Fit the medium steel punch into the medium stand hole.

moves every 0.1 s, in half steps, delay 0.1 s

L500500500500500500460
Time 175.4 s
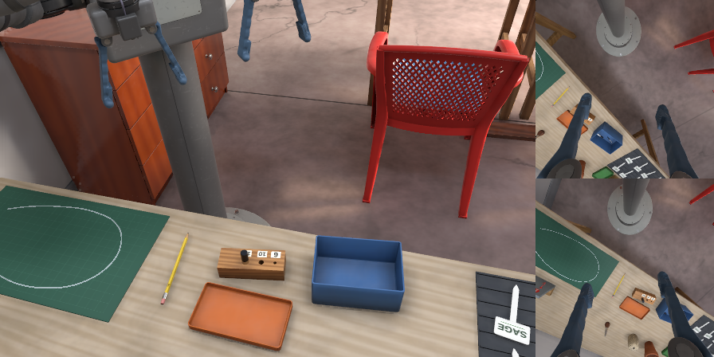C544 R437614429500600500589500545124e358568407 L497613460500600500589500545124e561569510

L503508488498490499460
L509518467496474498460
L515532443494456500500
L521542424491442501460
L524550412491434501460
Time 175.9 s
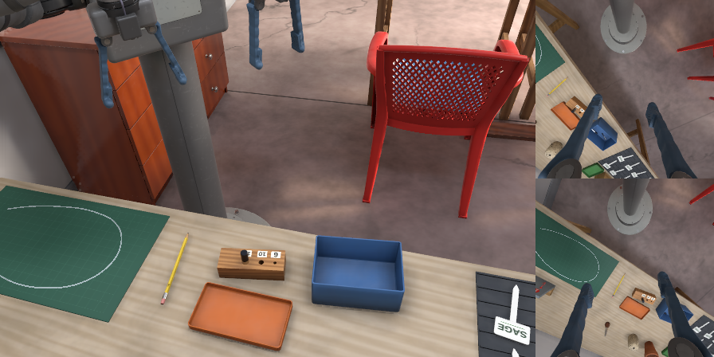C544 R437614429500600500590500545124e358568407 L499617453500600498579501561084e560572508

L525552409488428502460
L526554407488428502460
L526552407488426504460e486554466
L526552407488428504469e482556464
L525552404488426504500
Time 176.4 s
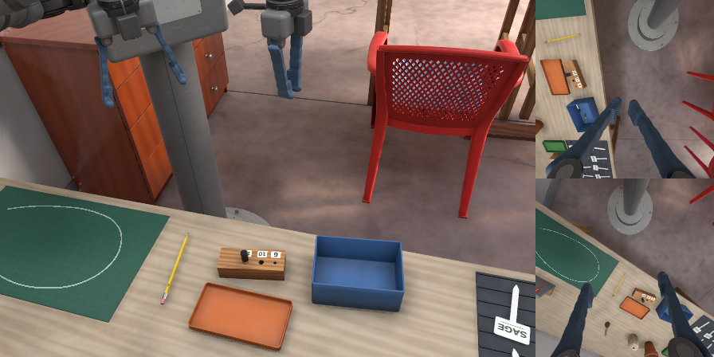C544 R437614429500600500589500545124e358568407 L504627435501600492540507591000e558581501

L525554404487428505500
L527554405487426505500
L527554405486428507500
L526552407486428507500
L524552406485428509500
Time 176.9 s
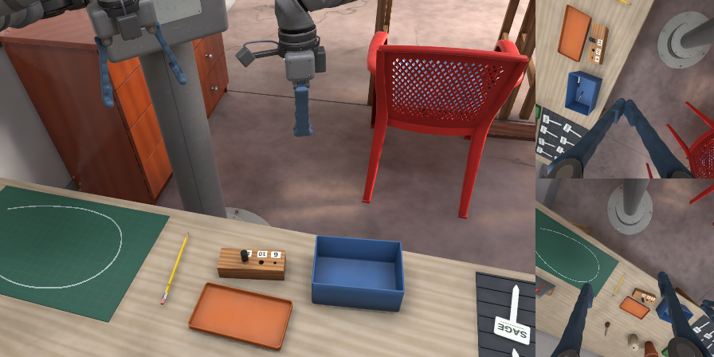C544 R437614429500600500590500545124e358568407 L509638416503599485490515598000e552591494

L524552406485428511500e468544467
L525552404485428511500e467536469
L527554405485428511500e467528469
L525552404484428513500e464524468
L526552407483428515500e460524466
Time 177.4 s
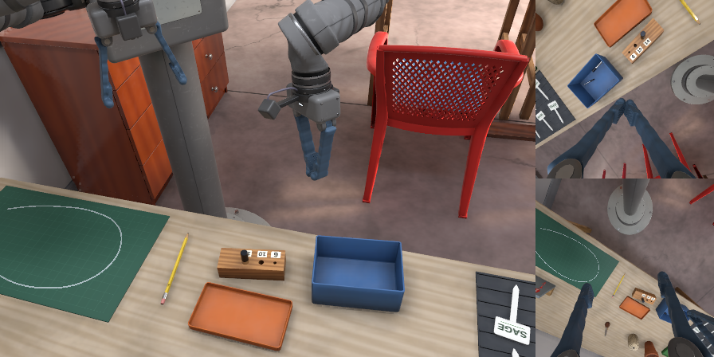C544 R437614429500600500590500545124e358568407 L515648397505598479443520580000e545598486

L527552405483428515500e456522464
L525552404483430515500e453520461
L525552404482430516500e443524459
L524552406483430519500e440520458
L524548410484434517500e437518459
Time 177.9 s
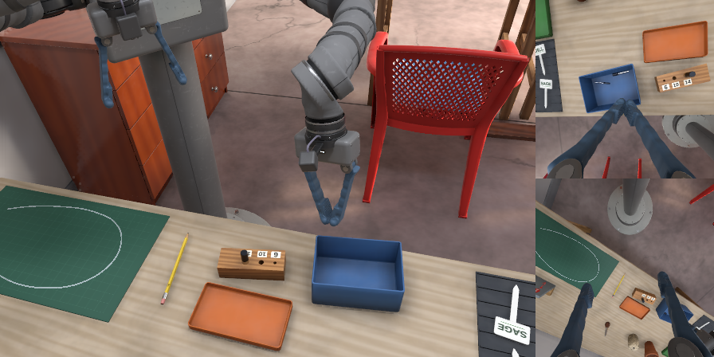C544 R437614429500600500590500545124e359568407 L520659378506596472410518541000e535602478

L521542418485440515500
L515530439486456512500
L508518464491474507500
L504508484495488502500
hold
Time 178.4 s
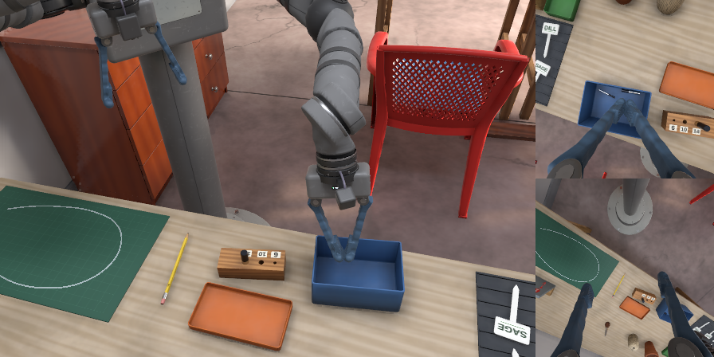C544 R437614429500600500589500545124e358568407 L523665367507594467401512513000e525604472

hold
hold
L499528497
L498556495
L496590488
L497602481497500501500
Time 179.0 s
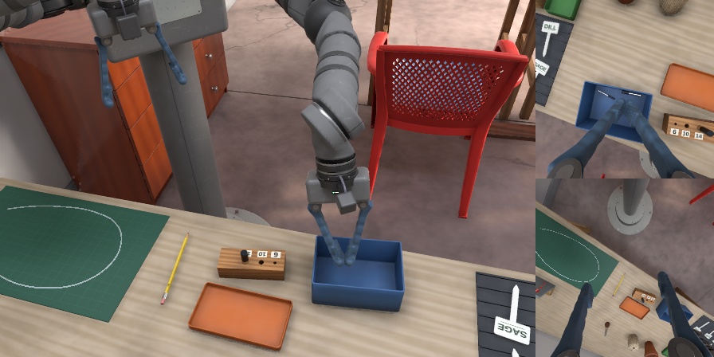C544 R437614429500600500590500545124e358568407 L523670366507594467401512512000e523607471

L497594481
L499574482
L499552487
L500538489
L500524494
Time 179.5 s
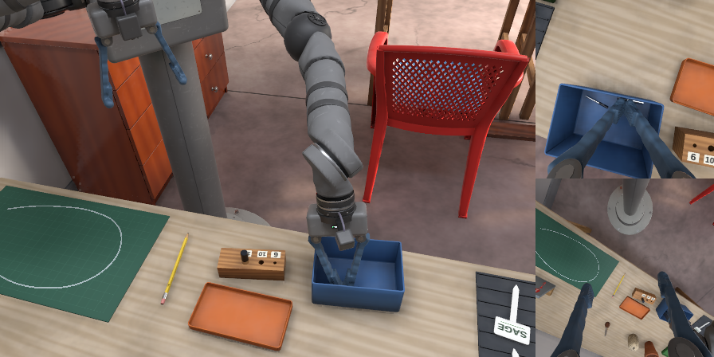C544 R436614429500600500590500545124e358568407 L522686363507594466401511512000e511612467

L500512500
L503504519
L506504542
L509502556e605524559
L507488546
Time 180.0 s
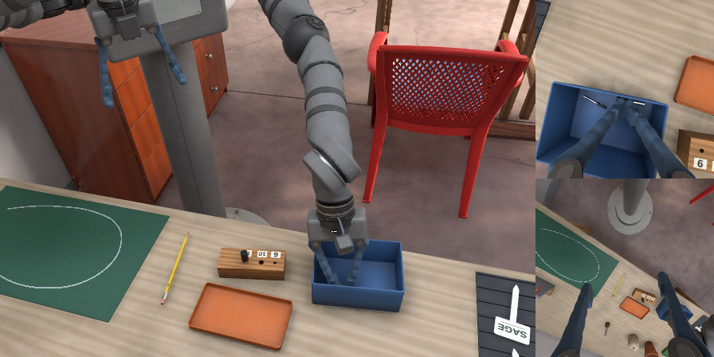C544 R437614429500600500590500545124e358569407 L523688366507594466401512511000e520615472

L502474520
L495474481502500501500
L492486451
L490504450
L493516471
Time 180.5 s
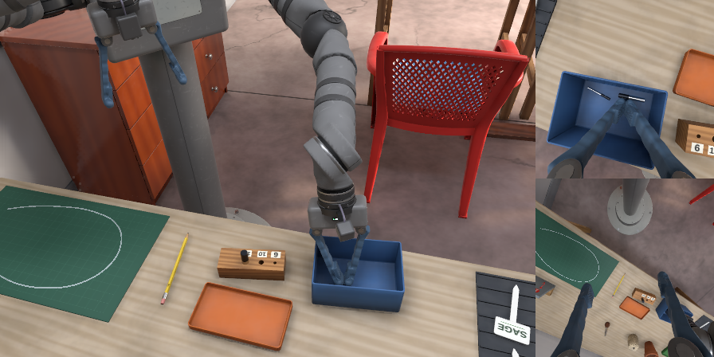C544 R437614429500600500589500545124e359568407 L523685365507594466401512512000e516611469

L500520500
L506516522
L507512540
L510508550
L506496542
